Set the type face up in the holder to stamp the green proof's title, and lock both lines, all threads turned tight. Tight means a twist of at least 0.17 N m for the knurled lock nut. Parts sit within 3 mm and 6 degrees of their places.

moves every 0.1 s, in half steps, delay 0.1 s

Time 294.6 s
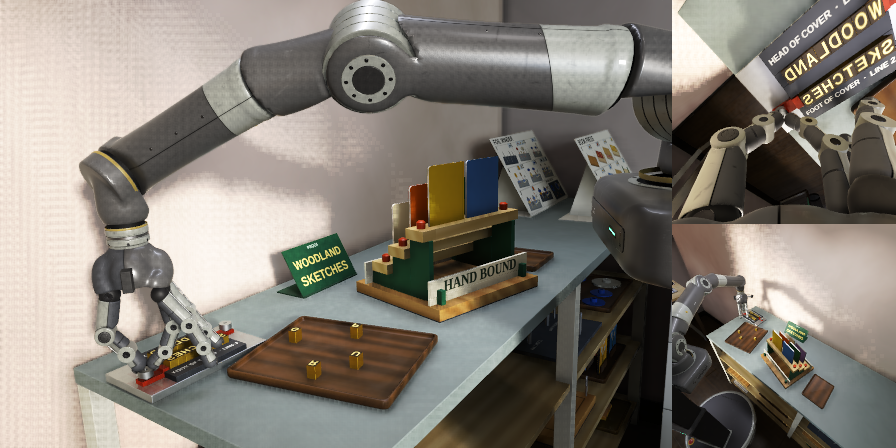C512 R426592451502600500598498521000t500487676i530605672m500511679r470595676e513490422

R500500500500500500500
hold
hold
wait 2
R502502501500506500500t500525486i500505496m500463476r500503498
R502502501501510498500t500513493i500510493m500479488r500514492
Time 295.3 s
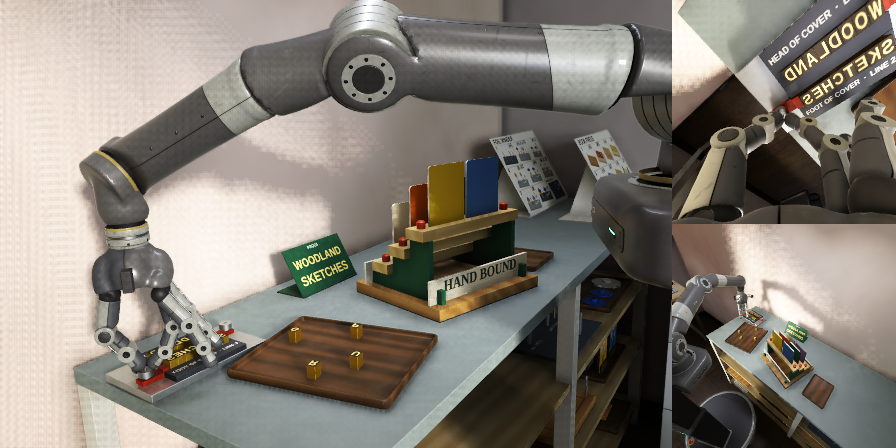C512 R426592451502600500598498521000t500487676i530605672m500511679r470595676e513490422

R501502503501506498500t500499498i500518487m500499497r500517491
R501502503501498498500t500494500i500516488m500506500r500522486
Rt500493500m500507500r500517488
R501496503t500493501m500507501r500512490
R500486500t500484501i500505496m500512501r500507494
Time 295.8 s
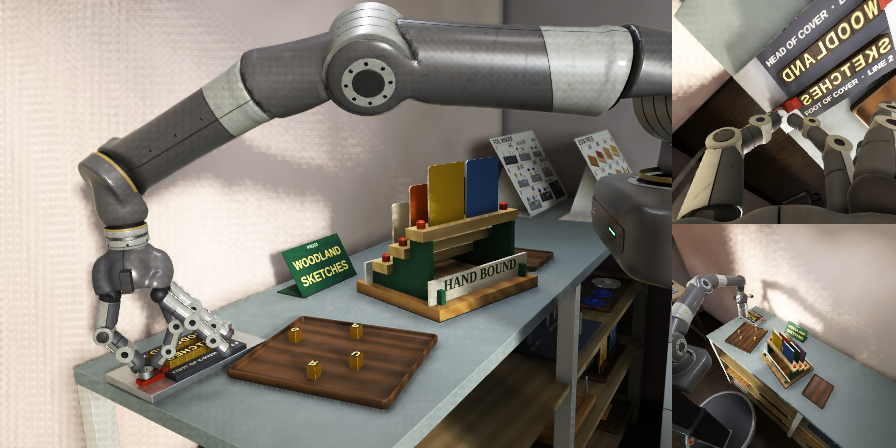C512 R427593452503600501598497520009t500483675i530620661m500515678r470620661e513491422

R499470497t500481500m500515500
R499442497t500487500
R500420500499500502500i500502498
R502410501501500503500
R502410501501500503500
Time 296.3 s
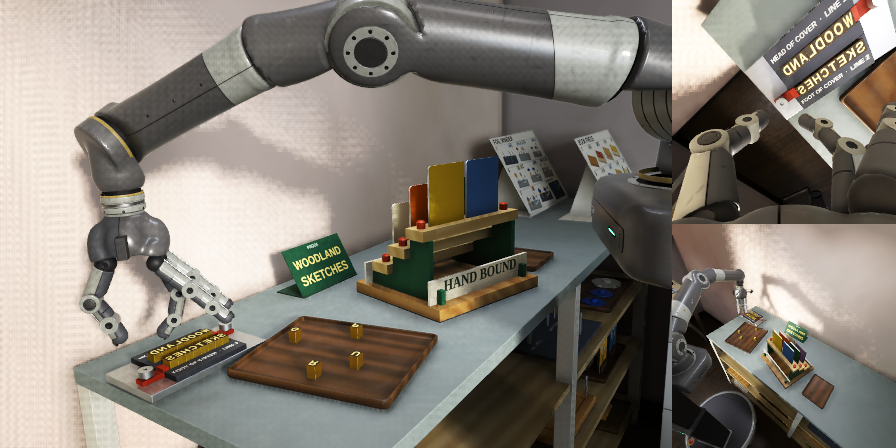C512 R426578452501600500598499520041t500466676i530624657m500531678r470625657e515483420

R500420500
R500436500
R500460500500500500500
R500478500
hold
